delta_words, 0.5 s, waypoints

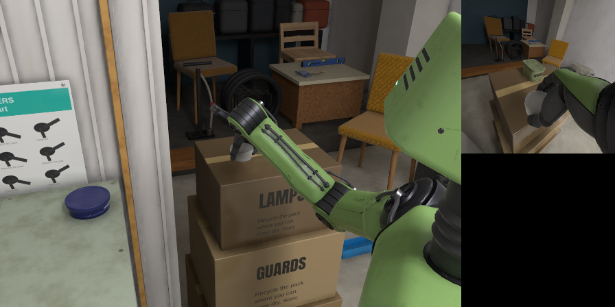R 29 479 976, -28 91 31, 55 -11 83, 52, tips 16 14 124, 22 82 126, 4 79 125, -13 74 122. Camera 1483, 0 45 89, 100 0 0

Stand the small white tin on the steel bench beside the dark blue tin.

R left 138 up 10 near 129 tipnear 1 ccw 33 tipleft 1 close 14t502524496i499480497m500491498r500500500
